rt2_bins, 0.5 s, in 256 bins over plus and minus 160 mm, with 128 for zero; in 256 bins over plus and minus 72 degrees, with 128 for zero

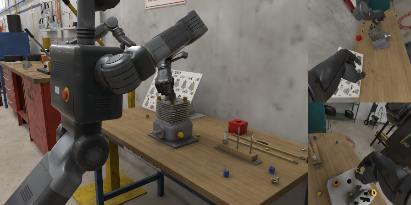R 379 -49 970, 15 -20 -97, -78 -62 1, 6, tips 14 33 123, 15 62 125, 6 45 63, -10 42 56, -22 41 51. L 412 364 1112, 0 0 -100, -50 87 0, 14, tips 16 -27 124, 15 -68 125, 6 -44 74, -10 -41 66, -22 -39 60. Base. Camera -352 -892 1233, 58 78 -24, 80 -60 -1

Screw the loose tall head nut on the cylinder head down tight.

0 127 126 128 129 128 227 227 128 125 128 128 130 128 128 128 128 128 128 128 128 128 128 128 128 128 128 128 128 219 128 128 128 128 128 128 128 128 128 128 128 128 128 128 128 128 128 128
